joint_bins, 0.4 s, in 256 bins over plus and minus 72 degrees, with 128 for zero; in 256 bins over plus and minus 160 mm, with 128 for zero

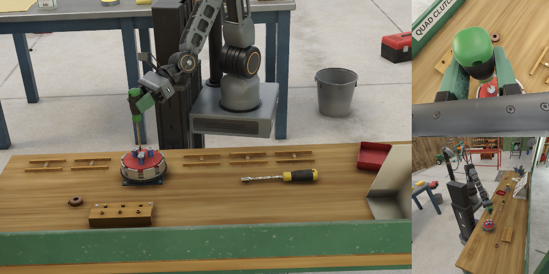R joints 114 2 134 -150 25 -23, -171 -415 1058, -56 -73 -40, -79 61 1, 33. Torso joints 474. Base. Camera 357 -1747 1740, -21 84 -49, 98 22 -4

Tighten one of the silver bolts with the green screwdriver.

128 130 129 125 131 132 1 128 128 128 128
